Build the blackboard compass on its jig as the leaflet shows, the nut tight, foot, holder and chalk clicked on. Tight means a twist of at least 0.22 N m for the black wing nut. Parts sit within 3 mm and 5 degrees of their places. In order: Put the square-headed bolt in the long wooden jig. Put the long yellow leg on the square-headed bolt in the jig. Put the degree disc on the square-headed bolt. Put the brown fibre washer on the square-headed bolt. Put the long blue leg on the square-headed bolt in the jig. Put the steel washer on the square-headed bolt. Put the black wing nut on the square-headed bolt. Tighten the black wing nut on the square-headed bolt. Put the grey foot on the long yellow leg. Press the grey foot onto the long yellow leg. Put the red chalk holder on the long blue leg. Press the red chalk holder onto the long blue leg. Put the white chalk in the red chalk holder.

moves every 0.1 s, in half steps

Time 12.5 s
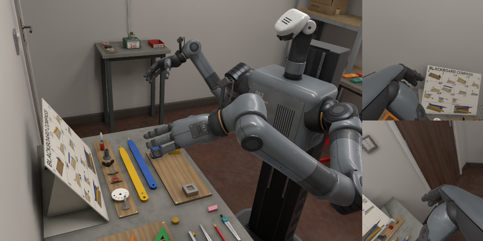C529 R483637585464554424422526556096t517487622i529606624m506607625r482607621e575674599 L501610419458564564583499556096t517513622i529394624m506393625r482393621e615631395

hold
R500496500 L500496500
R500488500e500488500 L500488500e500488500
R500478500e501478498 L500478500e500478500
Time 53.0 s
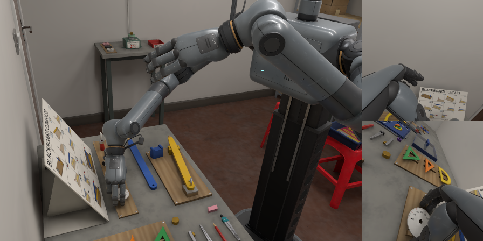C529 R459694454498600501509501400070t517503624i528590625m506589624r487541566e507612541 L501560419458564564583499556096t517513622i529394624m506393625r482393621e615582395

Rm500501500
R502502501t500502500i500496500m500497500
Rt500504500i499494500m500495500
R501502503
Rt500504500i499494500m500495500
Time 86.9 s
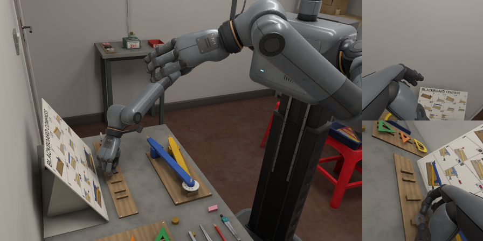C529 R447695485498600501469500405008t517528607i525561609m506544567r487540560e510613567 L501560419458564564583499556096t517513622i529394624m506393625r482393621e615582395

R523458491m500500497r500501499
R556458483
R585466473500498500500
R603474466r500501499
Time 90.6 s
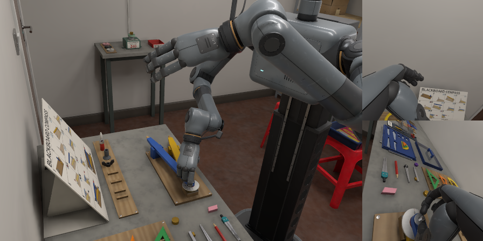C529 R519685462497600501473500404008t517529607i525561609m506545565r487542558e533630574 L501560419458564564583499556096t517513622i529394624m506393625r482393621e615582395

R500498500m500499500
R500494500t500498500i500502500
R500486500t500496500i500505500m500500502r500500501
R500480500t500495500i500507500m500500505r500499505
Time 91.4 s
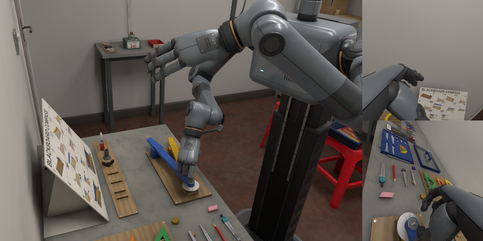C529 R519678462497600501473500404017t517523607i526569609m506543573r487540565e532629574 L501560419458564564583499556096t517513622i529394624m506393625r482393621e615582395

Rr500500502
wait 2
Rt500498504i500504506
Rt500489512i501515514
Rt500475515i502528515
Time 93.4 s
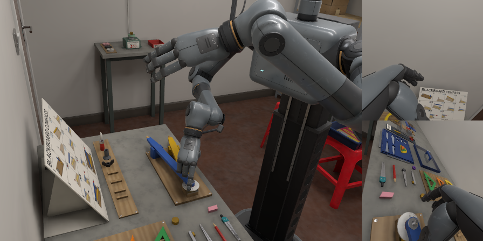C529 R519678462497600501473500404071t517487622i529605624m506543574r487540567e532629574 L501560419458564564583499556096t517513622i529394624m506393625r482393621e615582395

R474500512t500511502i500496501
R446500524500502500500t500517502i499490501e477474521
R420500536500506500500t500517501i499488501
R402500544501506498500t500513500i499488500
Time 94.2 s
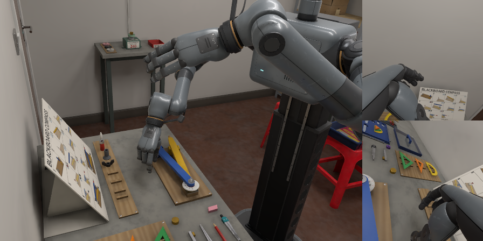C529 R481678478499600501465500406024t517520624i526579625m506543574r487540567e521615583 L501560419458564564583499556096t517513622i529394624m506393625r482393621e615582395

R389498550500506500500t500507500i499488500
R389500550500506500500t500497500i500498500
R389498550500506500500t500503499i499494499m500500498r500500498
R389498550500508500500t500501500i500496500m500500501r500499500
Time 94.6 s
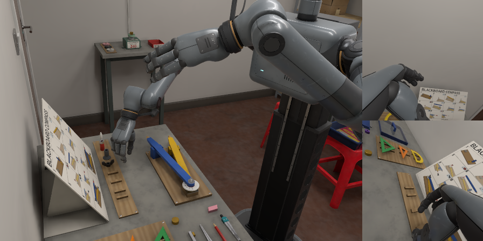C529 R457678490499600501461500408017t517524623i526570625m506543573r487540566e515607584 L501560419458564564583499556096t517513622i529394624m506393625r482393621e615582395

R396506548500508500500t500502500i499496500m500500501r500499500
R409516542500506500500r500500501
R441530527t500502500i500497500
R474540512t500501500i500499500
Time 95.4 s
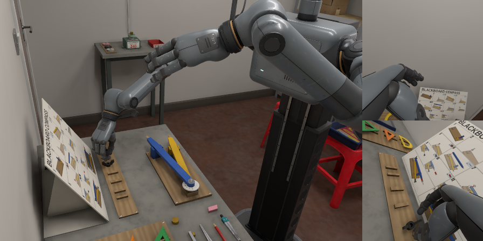C529 R440685497499600501458501409013t517526623i525567625m506543575r487540567e510607576 L501560419458564564583499556096t517513622i529394624m506393625r482393621e615582395

hold
hold
R500518500501502503500
R500536500501504503500
R501544498
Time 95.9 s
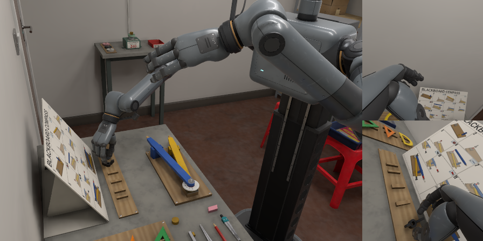C529 R440688498498600502457501410014t517526623i525568625m506543575r487540567e511609575 L501560419458564564583499556096t517513622i529394624m506393625r482393621e615582395

R499538497
R500522500
hold
hold
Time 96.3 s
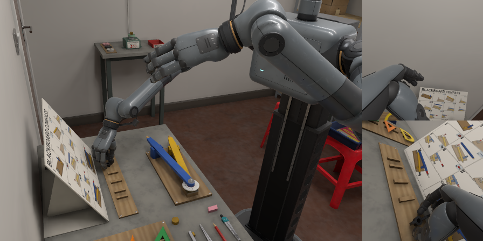C529 R439694497498600502456501410013t517526623i525567625m506543575r487540567e511611572 L501560419458564564583499556096t517513622i529394624m506393625r482393621e615582395

Rt500502500i500497500
Rt500504500i500495500
Rt500504500
Rt500504500i500495500
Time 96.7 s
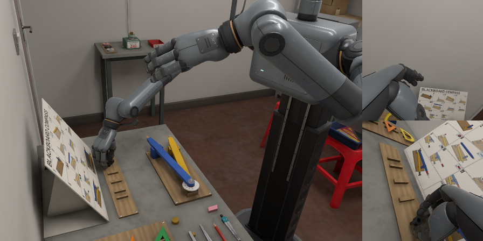C529 R439694497498600502456501410008t517529623i525564625m506543575r487540567e512611572 L501560419458564564583499556096t517513622i529394624m506393625r482393621e615582395

Rt500504500i500495500
Rt500504500i500495500
R500502500t500500499i500498499
Rt501504499i500494498m500500499r500500499
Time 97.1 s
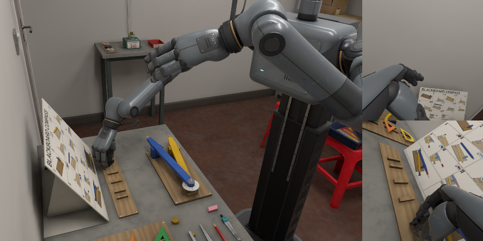C529 R439694497498600501456500410005t517530623i525561625m506543575r487540567e511611572 L501560419458564564583499556096t517513622i529394624m506393625r482393621e615582395

Rt501509497i499490496m500500497r500500497
Rt501512497i499489496
Rm500500497r500500497
Rm500500497r500500497
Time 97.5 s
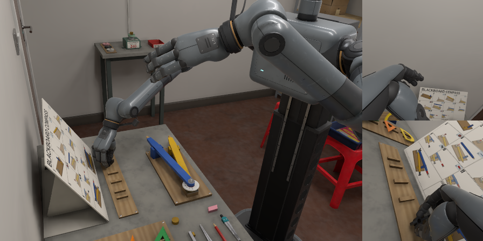C529 R439694497498600501456501410003t516532623i525559624m506544572r487540564e511611572 L501560419458564564583499556096t517513622i529394624m506393625r482393621e615582395

Rm500500497r500500497
Rt503510497m500500497r500500497
hold
R502496501m500500497r500501497
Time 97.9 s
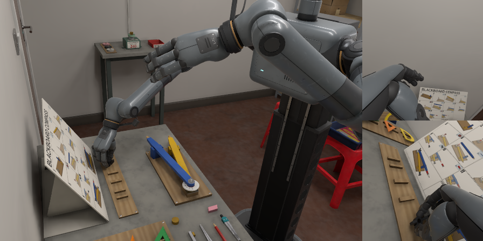C529 R439694497498600502456501410003t516532623i525559624m506544568r487540560e512611572 L501560419458564564583499556096t517513622i529394624m506393625r482393621e615582395

R504480500
R510464495m500500497r500501498
R536458484500496500500
R567460470500492500500m500501498r500501499
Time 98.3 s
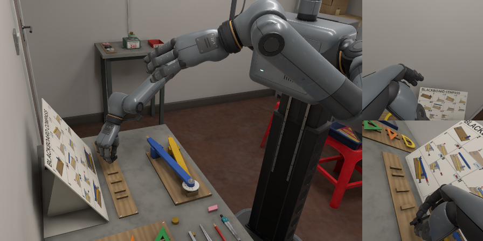C529 R445687495498600502458501409003t516532623i525559624m506544565r487541557e512609577 L501560419458564564583499556096t517513622i529394624m506393625r482393621e615582395

R590468461500490500500
R601476455500488500500
R603482454500486500500
R603482454499486497500
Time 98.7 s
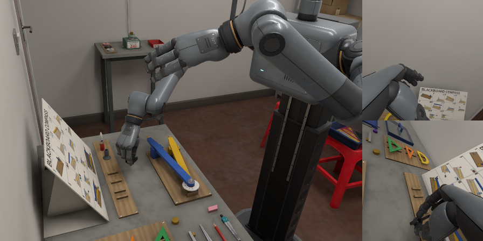C529 R464682486497600501465500406004t516532623i525559624m506545564r487542557e516610583 L501560419458564564583499556096t517513622i529394624m506393625r482393621e615582395

R603482454499486497500
R603482454500486500500
R603482454500486500500
R601480453501486498500
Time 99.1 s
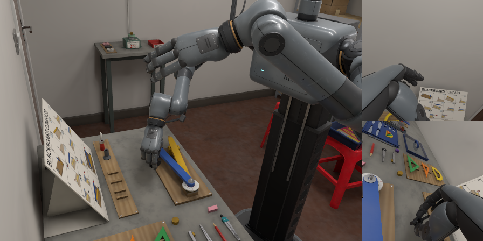C529 R490678475498600501477500403003t516532623i525559624m506545564r487542557e520614583 L501560419458564564583499556096t517513622i529394624m506393625r482393621e615582395

R603480454501488498500
R601480453500488500500
R598484456498486499500
R588488461498488499500
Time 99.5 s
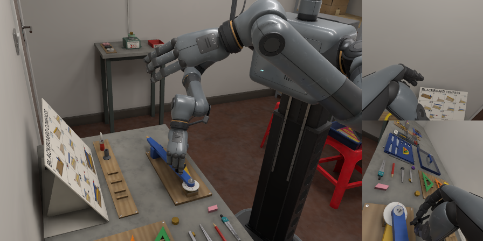C529 R512674465498600500486500401003t516532623i525559624m506545564r487542557e523620579 L501560419458564564583499556096t517513622i529394624m506393625r482393621e615582395

R566500472501492498500
R543510482501494498500
R521510491
hold
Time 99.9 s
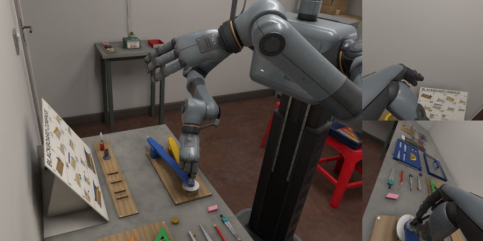C529 R520675461498600501489501401003t516532623i525559624m506545564r487542557e526624575 L501560419458564564583499556096t517513622i529394624m506393625r482393621e615582395

hold
hold
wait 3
R499502502497500501500
R499504502496500500500
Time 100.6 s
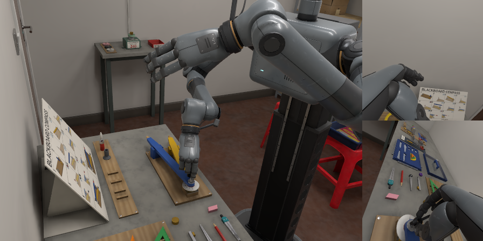C529 R520675462498600500489500401003t516532623i525559624m506545564r487542557e526624575 L501560419458564564583499556096t517513622i529394623m506393625r482393621e615582395

R497506501494500500500
R497508501
R499512502
R500512500
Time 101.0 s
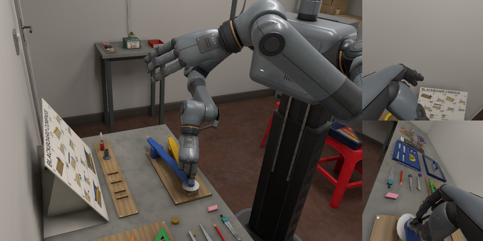C529 R519677462498600497490497401003t516532623i525559624m506545564r487542557e527625576 L501560419458564564583499556096t517513622i529394624m506393625r482393621e615582395

R500512500
R502510501
R502508501
hold
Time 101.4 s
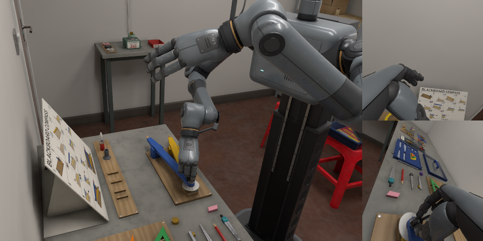C529 R520679462498600497490497401003t516532623i525559624m506545564r487542557e528625576 L501560419458564564583499556096t517513622i529394624m506393625r482393621e615582395

hold
R499502502500520500500
R499502502500540500500
R501502503500556500500e569544492
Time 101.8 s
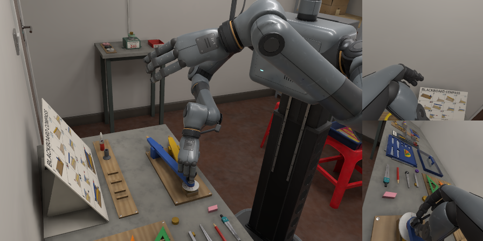C529 R519679462498600497476497403003t516532623i525559624m506545564r487542557e533629576 L501560419458564564583499556096t517513622i529394624m506393625r482393621e615582395

R500504504500566500500
R500504504500572500500t504510497i499489496r500501499
R500502504500574500500
R501502503499574502500
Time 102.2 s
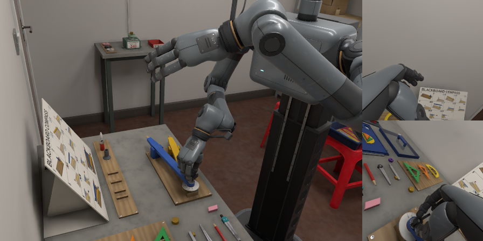C529 R520680463498600498431497428003t516532623i525560625m506545564r486543556e552638570 L501560419458564564583499556096t517513622i529394624m506393625r482393621e615582395

R501502503499574502500
R503502503500572500500e554518443
R503502503500568500500e514510447
R501504503502556501500e484504458
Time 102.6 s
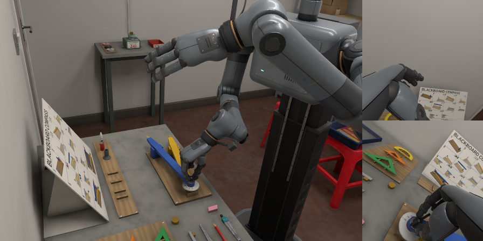C529 R521680463496600498404496473003t516532623i525560625m506545564r486543556e562643559 L502560419458564564583499556096t517513622i529394624m506393625r482393621e615582395

R501504503502542501500e474502467
R501502503500524500500
R502502501500510500500
hold
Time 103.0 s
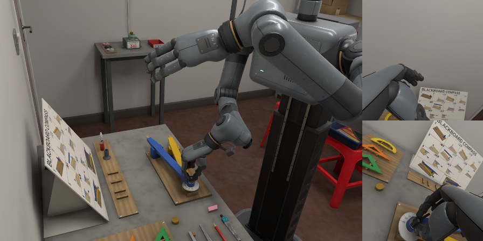C529 R521680463495600499400495493003t516532623i525560625m506545564r486543556e560643555 L501560419458564564583499556096t517513622i529394624m506393625r482393621e615582395

hold
R499502502t503508498i499492497
Rt501503499i500497499
R499500502t500499500i500501500
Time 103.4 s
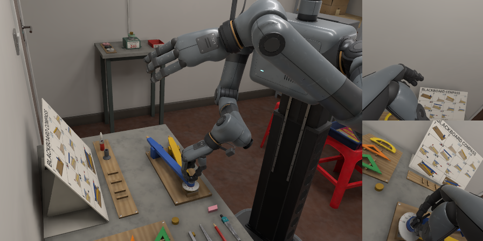C529 R521680463495600499400495494004t516532623i525560625m506545564r486543556e560643555 L501560419458564564583499556096t517513622i529394624m506393625r482393621e615582395

R500496500t500498500i500501500
R498478499500498500500t500498500i500501500e490498498
R494460498501492503500t500498500i500502500
R477454487503476508500t500497500i500505500m500500502r500499502
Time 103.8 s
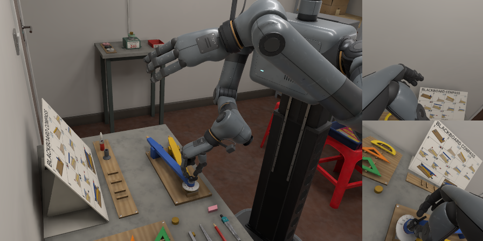C529 R520675463495600499401495491007t516530623i525562625m506545564r486543556e558643555 L501560419458564564583499556096t517513622i529394624m506393625r482393621e615582395

R457460477507458511500t501497501m500499505r500499505
R450476479508446514500t501497501m500499507r500499505
R451488488509440516500m500499507r500499505
R460496500508438518500i500501500m500500506r500499505e432468555
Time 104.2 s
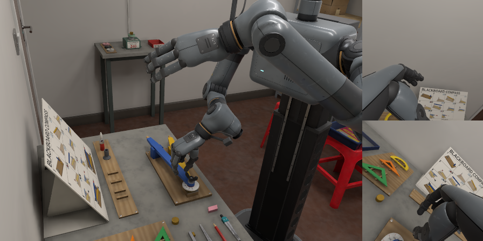C529 R510669459484599502412487454012t517526623i525566625m506543571r487542561e545639559 L501560419458564564583499556096t517513622i529394624m506393625r482393621e615582395

R467498509506438517500t500499500r500499505e435460565
R474500518506440517500e443454570
R478502524506440517500
R483506532509440516500
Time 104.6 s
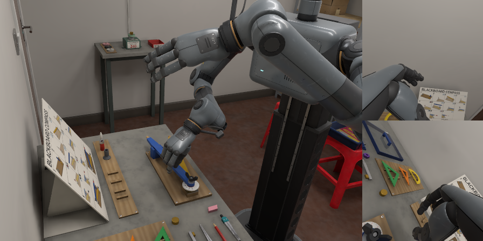C529 R503669462471596497444481419013t517526623i525567625m506544574r487541566e532629573 L501560419458564564583499556096t517513622i529394624m506393625r482393621e615582395

R488508538509440516500
R492508544507438515500
R496510550507440515500
R504514562509440516500
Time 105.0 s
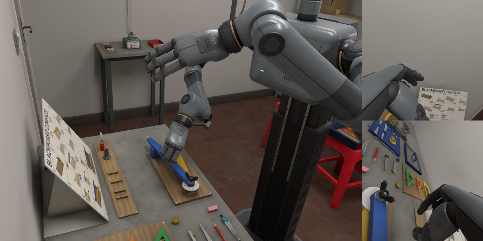C529 R500670471462592488489483402014t517525623i525567625m506544574r487541566e523613588 L501560419458564564583499556096t517513622i529394624m506393625r482393621e615582395

R512518571509440516500
R517528575507446515500
R518542571506454513500
R513546545504472506500
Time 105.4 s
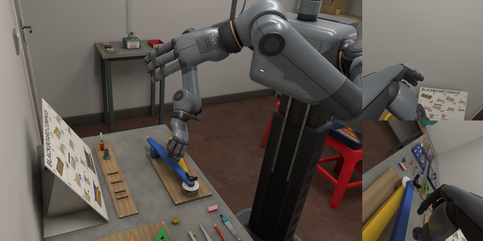C529 R503675485458588478528489404014t517525623i525567625m506544574r487541566e521597599 L501560419458564564583499556096t517513622i529394624m506393625r482393621e615582395

R506542517502490501500
R501526503500498500500
hold
Rt502500500
